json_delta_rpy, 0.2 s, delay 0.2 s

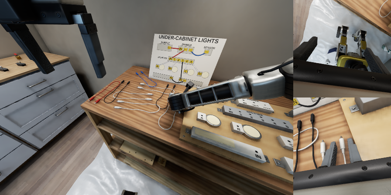R 569 -127 17, 76 -30 -57, -37 -93 0, 26. L 285 188 314, 0 0 -100, 0 -100 0, 110. Base. Head 8 41. Camera 123 12 399, 75 11 -66, 15 -99 0

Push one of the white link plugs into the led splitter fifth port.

{"right": {"grip": 0.00}}
